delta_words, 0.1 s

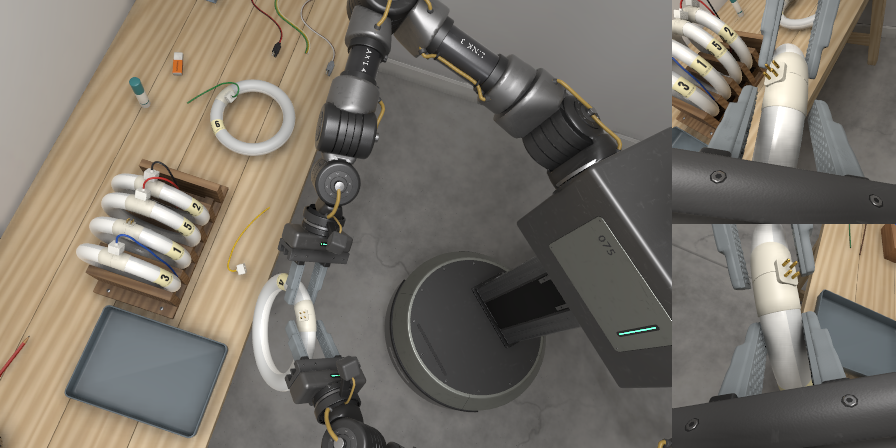R 18 870 158, -23 56 -80, -87 -48 -9, 29. L 28 865 102, -32 45 83, 87 48 8, 43. Camera 1141, 9 95 31, 100 -9 0

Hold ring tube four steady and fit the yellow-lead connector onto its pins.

R right 0 tipaway 0 close 29 L right 0
